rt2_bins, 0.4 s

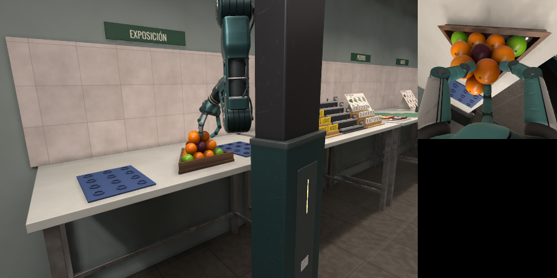R 364 -109 146, 20 17 -96, -97 14 -18, 52, tips 0 -34 152, 30 17 152, -30 17 152. Base. Camera -437 603 323, 72 -66 -19, -68 -73 -4

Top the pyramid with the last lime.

0 127 126 134 128 128 128 165 128 128 128 128 128 128 128 128 128 128 128 128
